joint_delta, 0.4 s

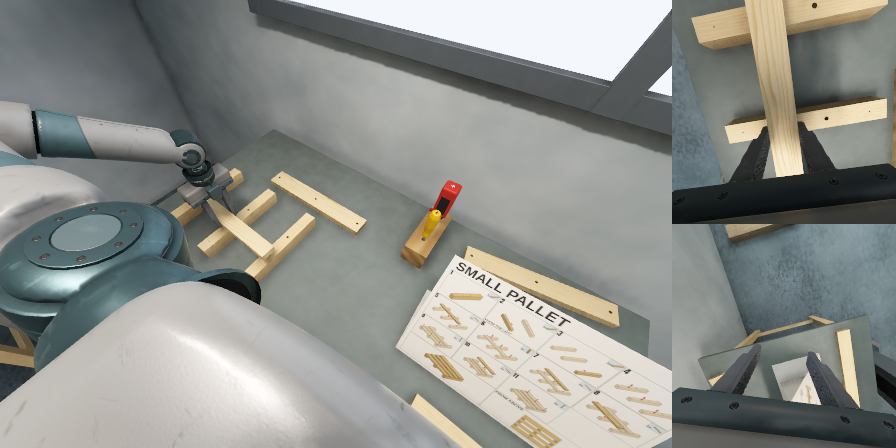R joints 109 89 -108 117 -89 91 -39, 423 -542 279, 0 0 -100, -91 40 0, 76. L joints 74 101 -109 114 78 -57 104, 295 620 85, 0 0 -100, 100 -3 0, 45. Torso joints 773. Base. Head 37 54. Camera 111 45 728, 47 36 -81, 61 -80 0

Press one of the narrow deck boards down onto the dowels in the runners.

L494493491494495514524490 B500500500
